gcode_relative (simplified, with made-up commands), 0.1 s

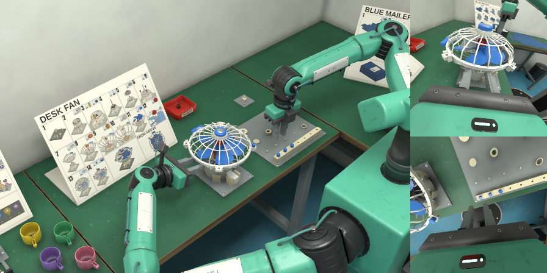R 493 -133 122, 0 0 -100, -16 -99 0, 22. L 587 147 101, -3 -97 -26, -100 3 0, 31. Base. Camera -218 899 1168, 54 -53 -65, -69 -72 1

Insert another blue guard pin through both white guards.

T1 G91 G1 X-1.9 Y-17.9 Z-12.0 A0.0 B0.0 C-8.9 S22.3
T2 G91 G1 X-0.1 Y-0.4 Z0.1 A0.0 B0.0 C0.0 S20.9
